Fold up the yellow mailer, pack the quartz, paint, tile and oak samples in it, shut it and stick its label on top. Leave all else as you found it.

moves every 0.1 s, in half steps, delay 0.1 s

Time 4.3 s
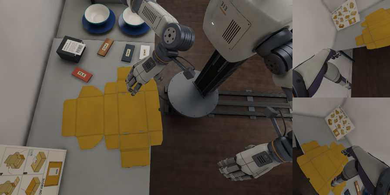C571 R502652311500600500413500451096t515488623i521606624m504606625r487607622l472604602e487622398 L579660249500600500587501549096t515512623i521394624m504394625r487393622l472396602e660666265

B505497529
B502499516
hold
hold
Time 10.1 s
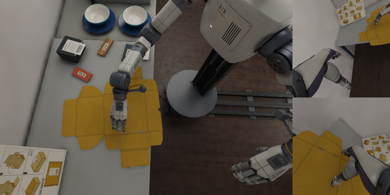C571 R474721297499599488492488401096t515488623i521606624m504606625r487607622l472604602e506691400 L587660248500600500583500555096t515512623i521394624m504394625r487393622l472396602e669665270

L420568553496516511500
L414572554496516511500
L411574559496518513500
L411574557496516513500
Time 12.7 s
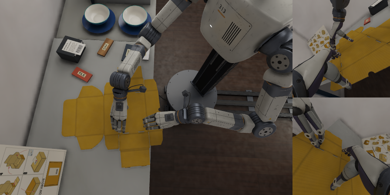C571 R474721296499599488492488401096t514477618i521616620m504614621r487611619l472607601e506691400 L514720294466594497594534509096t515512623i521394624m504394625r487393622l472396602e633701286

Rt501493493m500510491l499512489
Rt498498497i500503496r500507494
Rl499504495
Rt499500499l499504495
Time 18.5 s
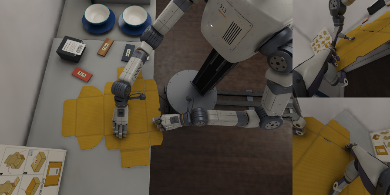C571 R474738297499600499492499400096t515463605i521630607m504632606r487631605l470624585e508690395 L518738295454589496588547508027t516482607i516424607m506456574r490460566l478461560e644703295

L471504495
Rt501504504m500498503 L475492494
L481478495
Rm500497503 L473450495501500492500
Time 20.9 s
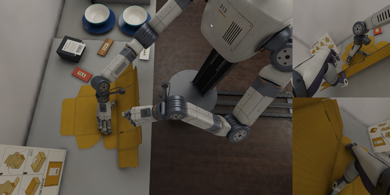C571 R456738302513599496492497400096t519463605i521630607m506633606r487631605l470624585e500679389 L487691292472596497595528509028t516483607i516424607m506456574r490460566l478461560e596693280

Rt491503502m494494504 L491500496
L522524498500500502500
Rt492503503m495493505 L562556503501500504500t500500499
Rt492503503m495493505 L589588506499500506500
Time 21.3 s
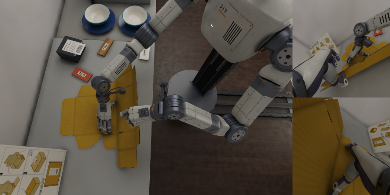C571 R456737302513599496492497400096t517463605i521630607m504633606r487631605l470624585e500679389 L488692292471596497595529509028t516483607i516424607m506456574r490460566l478461560e594691280

Rt491504503m496492505 L587608507499500508500
L589600506499500508500
Rm496491505 L599572509
L584520491500500490500
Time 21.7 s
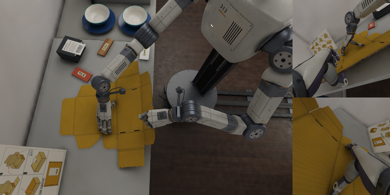C571 R456737302513599496492497400096t516463605i521630607m503633607r487631605l470624585e500679389 L507710294466594497593535509027t516482606i516424607m506456574r490460566l478461560e619700283

Rt491504503m497490505 L535468457503500471500t500501500
R495526507504500497500 L494446446504500465500
Rm498489506 L483462462
hold
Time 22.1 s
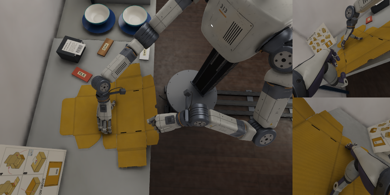C571 R456737301513599496491497400096t515463605i521630607m504632607r487631605l470624585e500679389 L515705288481598498598520509028t516483606i516424607m506456574r490460566l478461560e624694276

Rt492505504
Rm497489506
hold
Rm498488506
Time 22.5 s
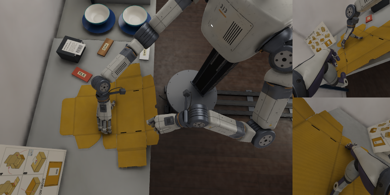C571 R456737301513599496491497400096t514463606i521630607m503632607r487631605l470624585e500679389 L515704287482598498598518509028t516483606i516424607m506456574r490460566l478461560e622693275

L493504497
L491506497
hold
Rm497487506
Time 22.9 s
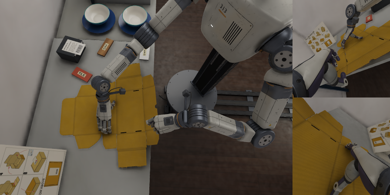C571 R456737301513599496491497400096t515463606i521630607m504632607r487631605l470624585e500679389 L515705287482598498598518509028t516483606i516424607m506456574r490460566l478461560e622693275

hold
Rt493505504
hold
Rm498486507 Lt500500501i500499503m500500501
Lt501505509i500492511m500499513r500500504l501501501
Lt502514515i502481516m499487534r499497528l502502516
Lt500523514i503476512m498458546r497469552l499488540
Lt498523507i505482505m499447534r497441548l493455545
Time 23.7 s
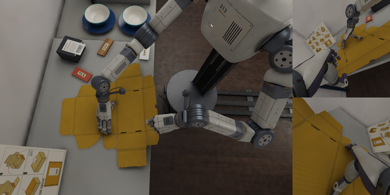C571 R456737301513599496491497400096t515463606i521630607m504631608r487631605l470624585e500679389 L515705287482598498598518509040t517489616i516413620m505455591r490462575l480463564e622693275

Lt500515502m499453515r499444524l491436524
Lt499506500i502498500m500475502r500463503l492449501
Rt494505504 Lt499502500m500489500r500484498l500478494
Ll502494497
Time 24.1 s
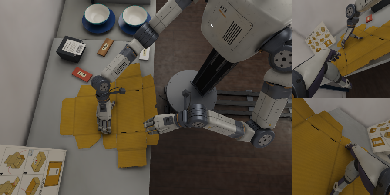C571 R456737301513599495491497400096t515463606i521630607m504630608r487631605l470624585e500679389 L515705287482598498598518509096t516512623i521395624m504398626r488401623l471403606e622693275

R498516511 L489502498499508496500l502497498
R500500510 L484502501499522494500
R499480508 L480500504499534494500
R499462506m499491504 L481500507499540492500l500500501
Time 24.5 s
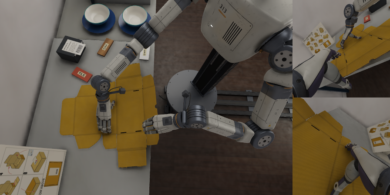C571 R456736302513599496491497400096t512465607i521630607m503627610r487631605l470624585e500680390 L513705287484599499599516503096t515512623i521394624m504394626r487394622l472396602e620692273

R500446510502500500500t503498499m500499500 L481496509499544492500
R497436519500502502500t505496497m502509496 L480496512499548492500l499500500
R490438546503504506500t505496497m502511495 L480498512499548492500
R482438580504508509500t503498498 L478500512499548492500l499498499
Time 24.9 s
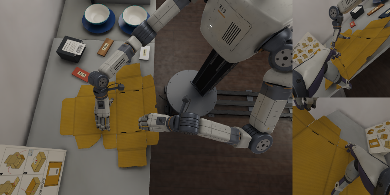C571 R456727304513599497491498400096t512466608i521630607m503622612r487631605l470624585e498680394 L510704289489599501596511474096t515512623i521394624m504394626r487393622l472398603e614687269

R479442607504510511500 L477498510499546492500
R481448619502512512500m500501499 L477498510499542494500l500498499
R484456623502512510500m500501499 L478498512499542496500
R486464626504512509500 L476500512499546496500
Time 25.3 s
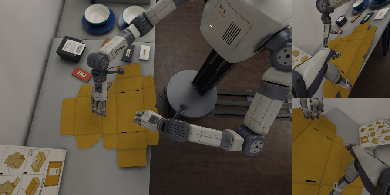C571 R452715323505600498485499401096t515464606i521630607m504630609r487631605l470624585e496684413 L505704291495600503583506445096t515512623i521394624m504394626r487393622l472396602e604682267

R491476619503510506500 L468506514498554498500
R497490608503510504500 L457518518498566498500
R502502601502510500500 L447540522498574498500
R504508593500510500500 L439562523498578500500
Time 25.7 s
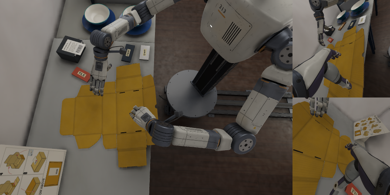C571 R450710346500600500477500403096t515464606i521630607m504631608r487631605l470624585e497686435 L500706294498600503558503418096t515512623i521394624m504394626r487393622l472396602e590678269

R504512593500510498500 L451590519500564500500
R507514594500508498500 L472610511500538500500
R507516594502508500500 L492612503498514500500
R510514590502508500500 L500594498498504502500
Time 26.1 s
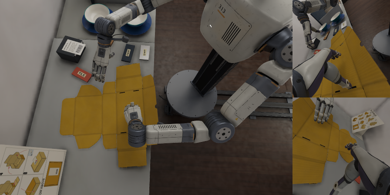C571 R451712365500600500471500404096t515464606i521630607m504631608r487631605l470624585e502687452 L490721298500600503519503402096t515512623i521394624m504394626r487393622l472396602e571675280

R508514578500508500500 L502564498
R503512564500508500500 L500538500
R502510542 L502528500
R497508519 L502528498
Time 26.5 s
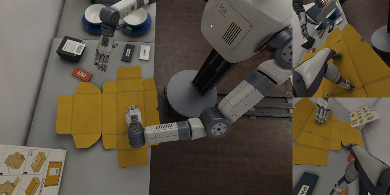C571 R453714381499600500466499406096t515464606i521630607m504631608r487631605l470624585e509684466 L490733298498600503517504402096t516514622i521395624m505395625r487393622l472396602e570677284

Lt499497501m499498501
R495504497
Lt499496501m498497501
hold
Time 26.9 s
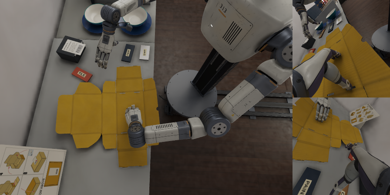C571 R453715384499600500465500406096t515464606i521630607m504631608r487631605l470624585e510684468 L490733299498600503517504402096t516514622i521395624m505395625r487393622l472396602e570677284

Lt498495501m498497501
R493504497
R491506496 Lt498494502m497496501
hold
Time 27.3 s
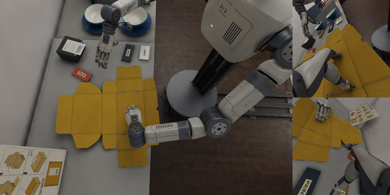C571 R453715384499600500465500406096t515464606i521630607m504631608r487631605l470624585e510684468 L490733298498600503517504402096t516514622i521395624m505395625r487393622l472396602e570677284

Lt498494502
Lt498494501
R496504499 Lm497496501
hold
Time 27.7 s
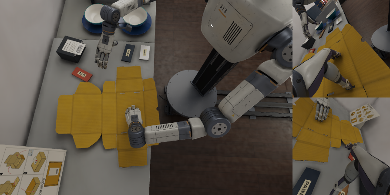C571 R453715383500600500465500406096t515464606i521630607m504631608r487631605l470624585e510684467 L490733298498600503517504402096t515513623i521395624m504394625r487393622l472396602e570677284

Rt509507505i501502499m500501500 Lt498493502
Rt542533511i502505497m500506500r500502499l499501499
Rt564566501i504508495m500512500r498505499l497501499
Rt555593479i504510492m500517496r496511495l494501499 Lt498492501
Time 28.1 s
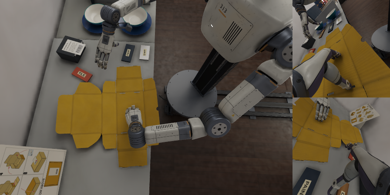C571 R453715383499600500465500406096t530473613i522632606m504633608r487631604l470624585e510684468 L490733298498600503517504402096t515513623i521395624m504394626r487393622l472396602e570677283

Rt512600461i503506495m501513496r496510495l492500499 Lt498493501m497496500
Rt479575466i502504496m501506498r497505497l493500499
Rt472539483i501503497r499502498 Lt498495501
Rm500502498r499502499l498501498
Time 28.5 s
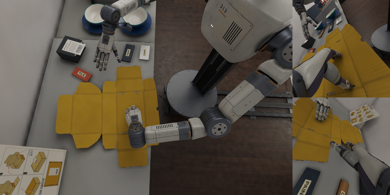C571 R453715383500600500465500406043t577588580i526641599m504651604r483643599l462623585e510684468 L490733298498600503517503402096t515512623i521395624m504393625r487393622l472396602e570677283

Rt489505499i500501499
Rt494503500m500502498
Rl500501498 Lm496498501
Rt499501500
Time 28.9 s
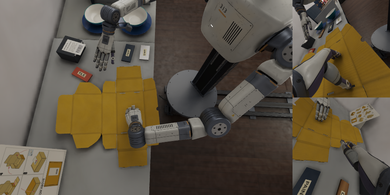C571 R453715383500600500465500406030t557603575i527643597m505653602r482645597l460622586e510684468 L490733298498600503517503402096t515512623i521395624m504393625r487393622l472396602e570677283

Rt499501499l500501498
Rl499502497
hold
Lm497498500
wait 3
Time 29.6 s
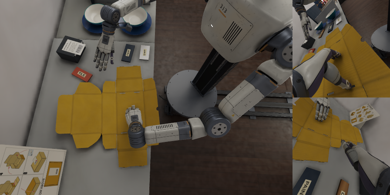C571 R453715383500600500465500406029t555604574i527643597m505653602r482645598l460621587e510684468 L490733298498600503517503401096t515512622i521395624m504393625r487393622l472396602e570677283

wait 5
Lm497499501
hold
hold
hold
hold
R467546500497500507500
R439588501495500517500 L498528500499500496500
R421618502494500521500
R420614496494498523500 L498528500500502498500
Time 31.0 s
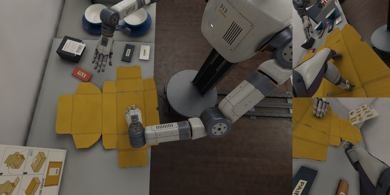C571 R447723384495600498465496406029t555604574i527643597m505653602r482645598l460621587e511686466 L490733298498600503517503401096t515512622i521395624m504393625r487393622l472396602e569677284

R428594462494494521500 L498528500498500502500
R441570419493492519500 L500528500499500506500t496495500
R458542380497496515500 L502526502498498513500
R474522365500498510500 L504526499497498517500m497499501
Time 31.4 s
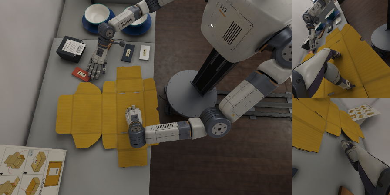C571 R434740377481598493469487406029t555604574i527643597m505653602r482645598l460621587e510692454 L490733298496600502516503401096t517513622i521395624m504393625r487393622l472396602e570677283

R479494362501496504500 L504526501496498521500
R481466371499490496500 L504528501496500525500t495494501
R501432404499480482500 L504528501497500527500m500501501
R534408441501472469500 L506528501497500531500t495494501m501501501
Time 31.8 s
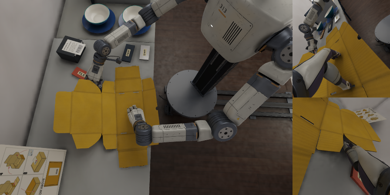C571 R429740352479597492472486405029t555604574i527643597m505653602r482645598l460621587e504693433 L490733298481598498517501401096t516513622i521394624m500393626r487393622l472396602e579683280

R572408473507472462500 L511528502498502533500t494493501
R604424489515476459500t504499499 L515530503496502535500t497495501i503500500m502501500
R625442496521484458500 L515530505494502536500t499495501e565532500
R630460501525494457500t506499498 L509526503495502538500t502496501m503501499
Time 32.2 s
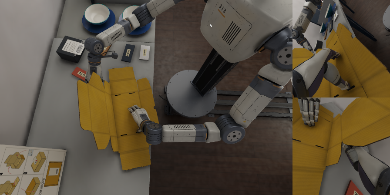C571 R442724344502600494487495401028t551605576i527643597m505653602r482645598l460621587e497687429 L490733298459591495517503401096t510510622i518394624m501393626r487394622l472396602e591689279

R631480503531502456500 L508524501492500536500t504497502
R626496502535506457500t505499499 L508524501492500534500t506498501i505501501
R607514497537510469500t505498500 L506524501493500528500t507498501i505502501
R585530497537510481500t505498500 L504522499493500519500t508498501i506502501
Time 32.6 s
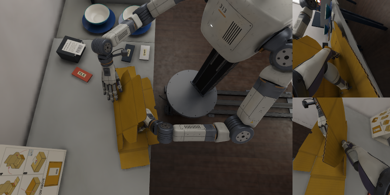C571 R469718345530594513489517402028t554605573i527643597m505653602r482645598l460621587e498688428 L491734298437577493516504401096t509510622i517393623m504394625r487393622l472396602e603694280

R553532499530508495500t501499501 L502522502t509499501
R531530501519502503500t499500501i503499502 L502520502496498501500t510499501i507504502
R520530500514496501500t498501501i504498503m503498503 Lt511499501i507504502
Ri504495507m504495507 Lt512499501i508504502
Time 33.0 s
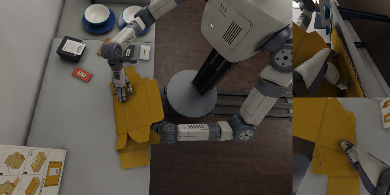C571 R480720346536590524481532407034t557603574i522648591m502658596r482645598l460621587e500690427 L491734298429570492516504401096t510510622i518392623m504394625r487393622l472396602e607696281

Ri505494507m504494509 Lt512499500i508505502
Rt501500500i505494508m505493510 Lt513499500i509505502
Rt499500500i506494508m505492510 Lt513499500i509505502
Rt499500500i506493509m506491510 Lt513498501i509506502
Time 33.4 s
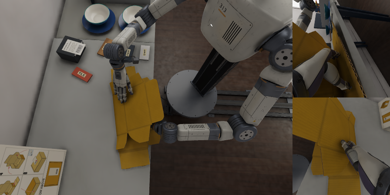C571 R481720345535591523479531407034t556604574i522648590m502658596r482645598l460622587e500691428 L491734298428569492516504401096t512510622i519393623m504394625r487393622l472396602e607696281

Rt498501500i507492509m506491510 Lt514498501i509506502
Rt500501500i507492510m506490511 Li509507502
R492516503507486495500i508492510m506489511 Lt514498501i509507503
R453494509489482498500i508491510m506489511 L502524500498500490500i509507503
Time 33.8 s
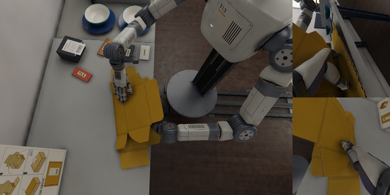C571 R480720345535591522479530407032t556604574i523646593m503655600r482645598l460622587e500691428 L491733298428569492516504401096t513510622i520393623m504394625r487393622l472396602e607696281

R411478514479480506500i509491509m506494505 L502524500499500482500t514498501i509508503
R380474522477484520500t499500500i505492507m503498500 L498522498502500465500t514499500
R370486523483492531500i503495504m498506493 L497520496504500453500t514499500
R371510527490498536500i497503497m496508492 L495520495505502440500
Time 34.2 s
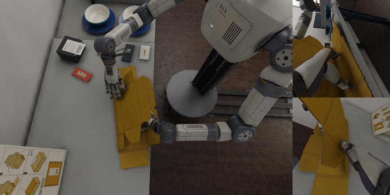C571 R466716347527595512486516402022t556604574i533637603m509645611r482645598l460622587e497687430 L490733299435575493516504401096t515511623i521394624m504394625r487393622l472396602e603695280

R385522541494502534500i495507493m496507492 L495520495508502433500i507507502
R408522565497506527500i494508493m498505494 L493520495509502427500i506507502
R437514591499512516500m499503496 L495520497510502431500
R463506612502518510500 L499520496508502444500
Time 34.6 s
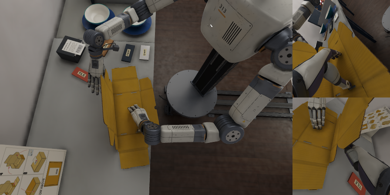C571 R443719355507600506482508402027t555604574i528642598m505650606r482645598l460622587e495684435 L489733298469595498516503401096t517511623i525394624m504394625r487393622l472396602e585685279

R484500613501520506500 L504520497507500458500
R498494588501514504500e528500574 L508520497504496475500t509498500
R510492557 L510520498501490486500i500503501m501500501
R524490530 L514520499501482492500i498501500
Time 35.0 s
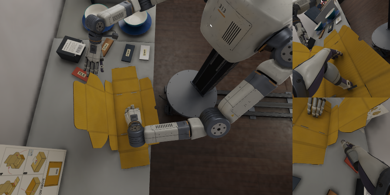C571 R439719376502600506471506405028t555604574i527644597m504650606r482645598l460622587e500684452 L489733299496600502516503401096t521511622i528399626m503394624r487393622l472396602e570677283

R539490515502496500500l500502497 L517520503501476496500t504498501i497500500m502500501
R552486507502492500500l500502498 L517520505499474496500t503497501i497499499
R562484505500490500500 L515520505499474496500i497498499m502501501
R567484502500490498500 L513520506499476496500t505496501i497499500
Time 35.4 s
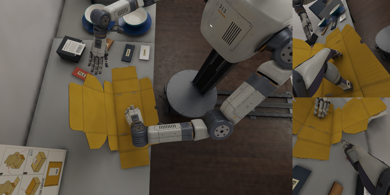C571 R446716381501600507473507404028t555604574i527644597m504650606r482645598l460622586e503683459 L490733299498600503528503404096t518512622i526399625m504393625r487393622l472396602e574680282

R567486502500492498500l500502498 L513520506499476496500t505496501i496498500
R565486500502492498500 L512520508500474498500i497497500m498502502
R557488500500492498500 L512520508500472498500t508497501m498503502
R544492498500494498500 L511520506501472496500m497504502
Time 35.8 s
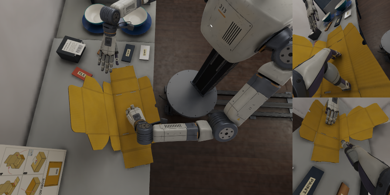C571 R459713381501600507478507403028t555604574i527644597m504650606r482645598l460624584e507683466 L492733300497600502542503409096t513511622i521396625m507391625r487393622l472396602e580683280

R530496499500496500500 L509520504501478496500t510497501
Lt511497501m496505502
R502500500 Lm496506501
Lt512498500m495506501
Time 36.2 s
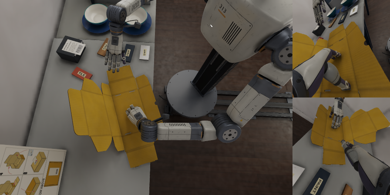C571 R466711381501600507482507402028t555604574i527644597m504651606r482645598l460624584e509682469 L492733301497600502552504415096t512511622i521396625m507391625r487393622l472396602e584686279

Lt513498500m496507501
Lm496507501
Lt512498501
Lt511497501
